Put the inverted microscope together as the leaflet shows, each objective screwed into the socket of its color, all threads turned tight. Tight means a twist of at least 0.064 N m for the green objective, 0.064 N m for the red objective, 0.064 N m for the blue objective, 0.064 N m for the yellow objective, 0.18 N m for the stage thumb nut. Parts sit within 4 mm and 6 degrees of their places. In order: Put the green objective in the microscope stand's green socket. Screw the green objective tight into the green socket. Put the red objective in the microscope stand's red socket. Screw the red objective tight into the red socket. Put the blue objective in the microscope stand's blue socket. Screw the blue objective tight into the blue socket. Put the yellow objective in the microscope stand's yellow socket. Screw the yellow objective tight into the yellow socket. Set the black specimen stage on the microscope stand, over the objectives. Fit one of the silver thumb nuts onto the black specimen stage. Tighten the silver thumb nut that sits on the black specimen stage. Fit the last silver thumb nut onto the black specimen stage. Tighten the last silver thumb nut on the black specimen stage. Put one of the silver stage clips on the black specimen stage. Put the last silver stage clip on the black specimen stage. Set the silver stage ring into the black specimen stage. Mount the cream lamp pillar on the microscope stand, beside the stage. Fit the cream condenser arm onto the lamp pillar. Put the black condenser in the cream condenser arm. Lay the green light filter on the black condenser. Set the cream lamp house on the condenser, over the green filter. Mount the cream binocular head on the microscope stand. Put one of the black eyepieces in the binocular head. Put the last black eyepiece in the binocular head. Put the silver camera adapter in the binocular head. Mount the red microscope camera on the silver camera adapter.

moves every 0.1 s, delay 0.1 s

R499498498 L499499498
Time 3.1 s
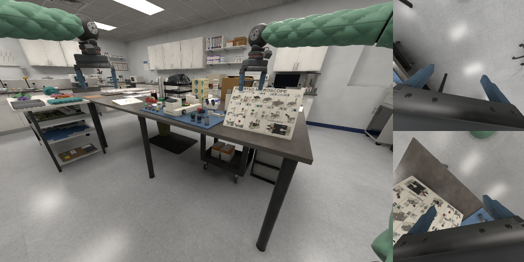C524 R566518417500600500407500464110e640479314 L392516405500600500407500464110e361482283 E479523

R500497498 L499497498
R500493499e495494507 L500493498e504499509
R499487499e495488507 L500487498e504493509
R499481498e494482507 L500481498e504486509
R499477497e494479507 L499478498e504484509
R499472498e493477507 L499474498e505482509
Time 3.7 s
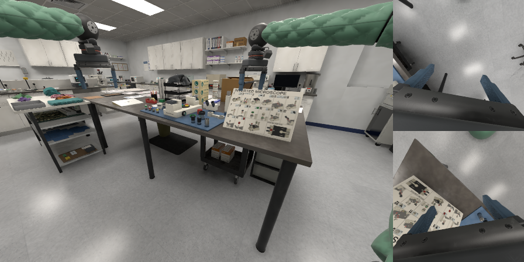C524 R566518417500600500407500464110e640478314 L392515405500600500407500464110e362480283 E479523

R499471499e493476507 L499472499e506482510
R500474499e493478507 L500474499e505483510
R500476498e494477507 L500476499e504483509
R499477498e494478507 L499478498e504483508
R499477498e494479507 L499478498e504483508
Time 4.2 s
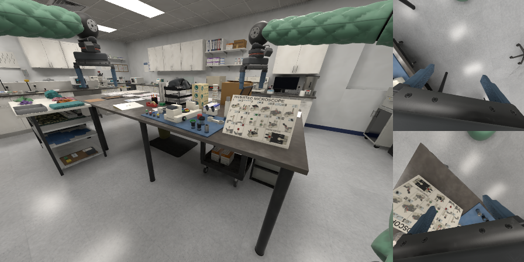C524 R567517417500600500407500465110e640479314 L392514405500600500407500464110e362481283 E479523

R499477498e494478507 L499478498e504483509
R499478498e494479507 L500478498e504484509
R499478498e494479507 L499477498e504484509
R500477498e494479507 L499477498e504484509
R500477498e494478507 L499478498e504483509
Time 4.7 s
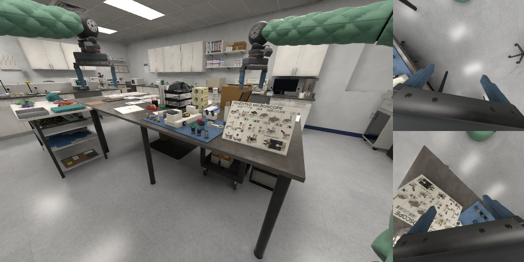C524 R566517417500600500407500464110e640478314 L392514405500600500407500464110e362480283 E479523

R499478498e494479508 L500479498e504484509
R499477498e494479508 L500477498e504484509
R499476498e494478508 L499477498e505483510
R499477498e494478507 L499478498e505483509
R499477498e494478507 L499478498e505483509
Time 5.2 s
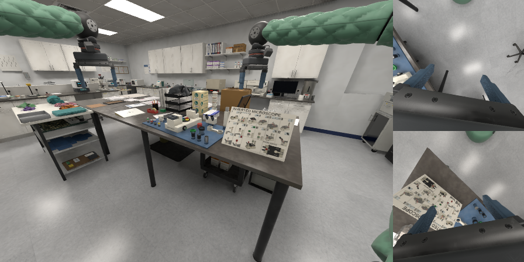C524 R566517417500600500407500464110e640478314 L392514405500600500407500464110e362480282 E479523

R500479498e494479508 L499479498e504485510
R500482498e495480508 L499482498e503485510
R499488498e495485508 L499488498e503490509
R499493499
R500497499
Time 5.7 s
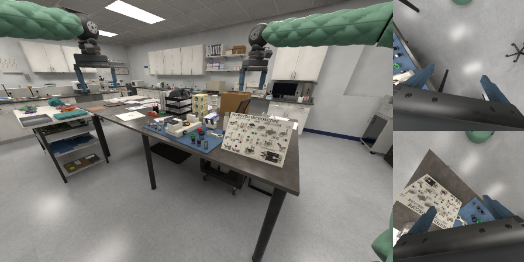C524 R566519417500600500407500464110e640479314 L392515405500600500407500464110e361482282 E479523

hold
L500497498
hold
hold
B501501500
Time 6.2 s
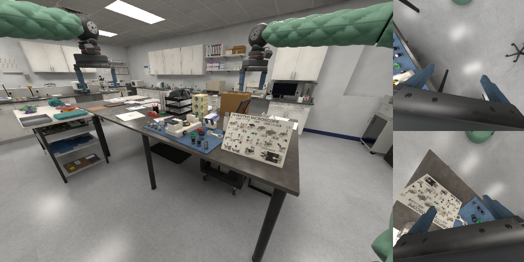C524 R567518417500600500407500464110e640479314 L392515405500600500407500464110e361481282 E479523

B502502499
B503503497
B504505496
B506507495
B508508493
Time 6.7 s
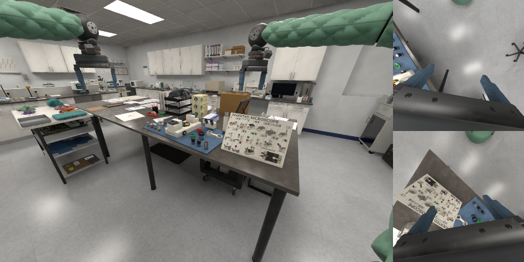C524 R566518417500600500407500464110e640479314 L392515405500600500407500464110e361482282 E479523

B510509492
B511511492
B512513490
B514514489
B515516488
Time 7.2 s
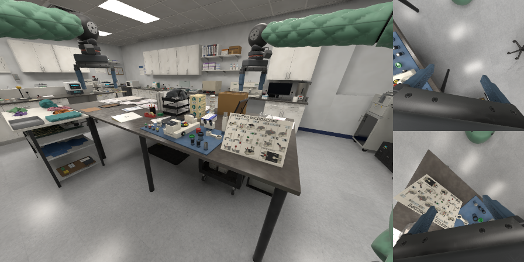C524 R566518417500600500407500464110e640479314 L392515405500600500407500464110e361482282 E479523

R499498498 B517517487
B518518486
B520520484
B521522483
B522523482
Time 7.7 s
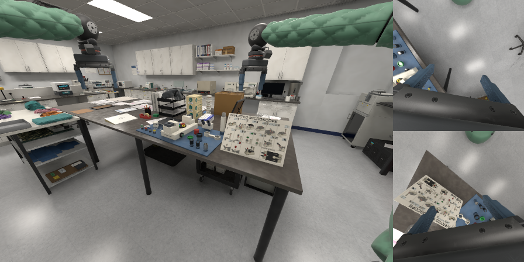C524 R566518417500600500407500464110e639479314 L392515405500600500407500464110e360482284 E479523

L498499498 B523523482
B525525481
B526526480
B526527479
B527528478
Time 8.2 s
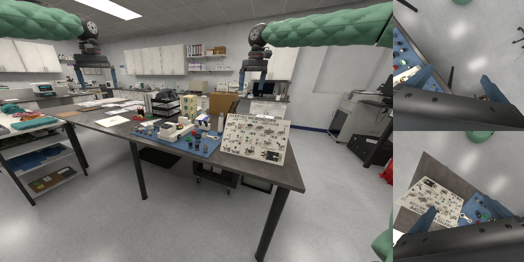C524 R566518417500600500407500464110e639479314 L392515405500600500407500464110e360482284 E479523

B529529477
B530530476
B530531476
B531531475
B533532474
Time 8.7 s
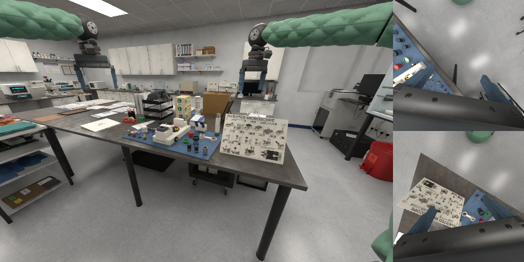C524 R566518417500600500407500464110e640479314 L392515405500600500407500464110e361482282 E479523

B534534473
B533534474
B535535473
B536535472
B536535472
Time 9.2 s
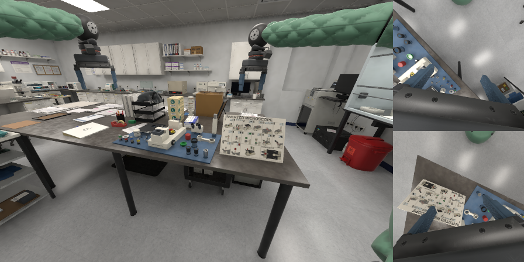C524 R566518417500600500407500464110e640479314 L392515405500600500407500464110e361482282 E479523

B536536472
B537537471
B537537470
B536537471
B537537471
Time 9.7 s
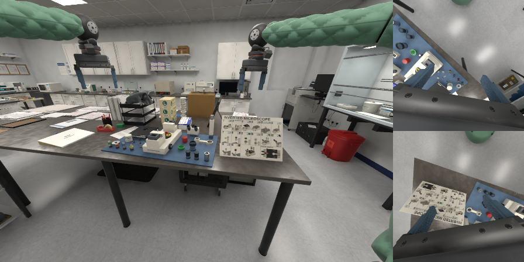C524 R566518417500600500407500464110e639479313 L392515405500600500407500464110e360482285 E479523

B537537471
B537537471
B538537470
B538537470
B537537471
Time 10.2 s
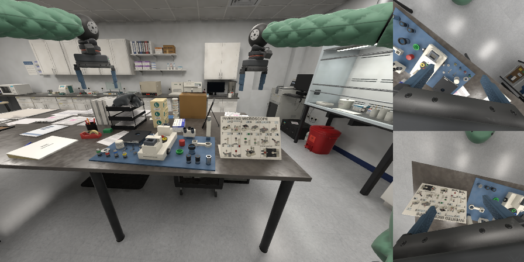C524 R567518417500600500407500464110e639479314 L392515405500600500407500464110e360482285 E479523

B537537471
B538538470
B537537471
B536536471
B535535472
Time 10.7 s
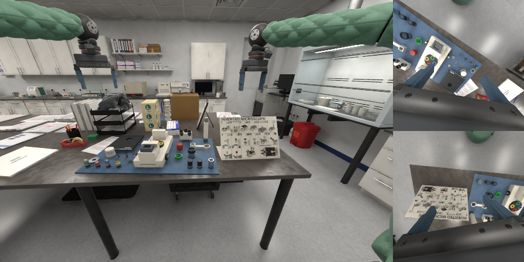C524 R566518417500600500407500464110e639479313 L392515405500600500407500464110e360482285 E479523

B536536472
B534534473
B533533474
B533533474
B532532475
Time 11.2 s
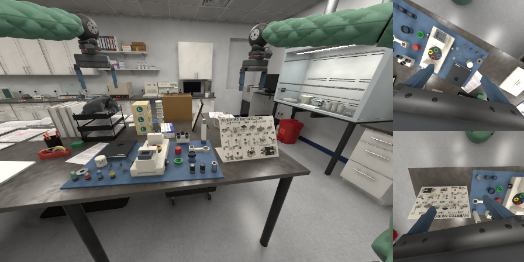C524 R567518417500600500407500464110e639479313 L392515405500600500407500464110e360481284 E479523

B532532475
B531531475
B530530476
B529529477
B528528478
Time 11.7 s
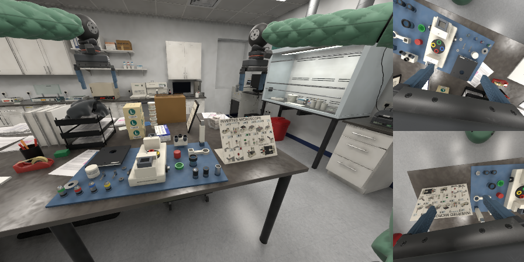C524 R567518417500600500407500464110e641479314 L392515405500600500407500464110e362482282 E479523

B526527479
B525526480
B524524481
B523523482
B522523482
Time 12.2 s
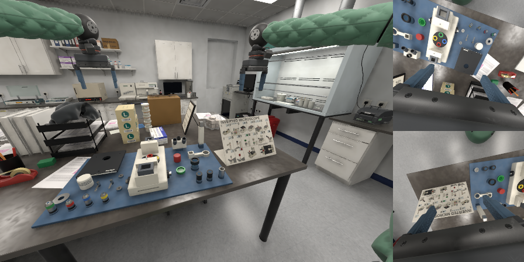C524 R567518417500600500407500464110e641479314 L392515405500600500407500464110e362481282 E479523

B521521483
B519519485
B518519486
B516517487
B516516487
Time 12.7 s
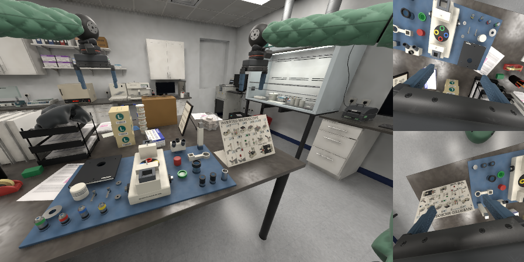C524 R567518417500600500407500464110e641479313 L392515405500600500407500464110e362481282 E479523

B514514489
B512512490
B510510492
B509510493
B508508494
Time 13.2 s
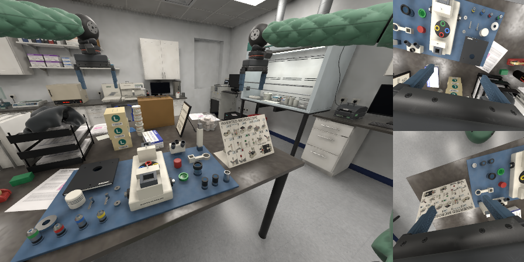C524 R567518417500600500407500464110e640479313 L392515405500600500407500464110e361481283 E479523

B506506495
B505505496
B503504497
hold
hold
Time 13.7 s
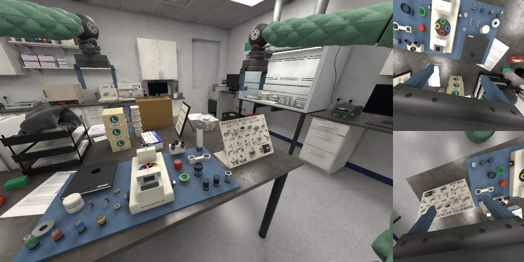C524 R567518417500600500407500464110e641479313 L392515405500600500407500464110e362481282 E479523

hold
hold
hold
hold
L499499498 E510507
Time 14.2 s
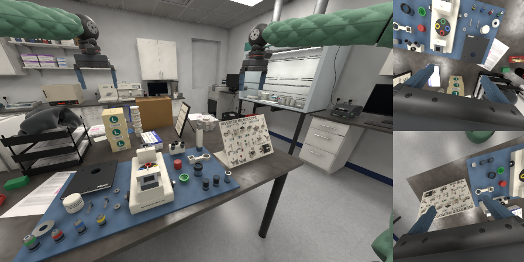C524 R566518417500600500407500464110e640479314 L392515405500600500407500464110e361482282 E479523

E534523
E560541
E575552
E567546
hold
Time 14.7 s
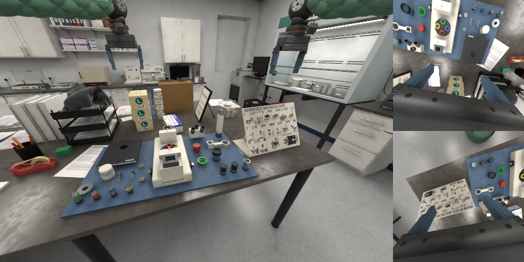C531 R602515401500600500401500483110e655476285 L429512422500600500401500483110e375478308 E490531

hold
hold
hold
hold
hold
hold
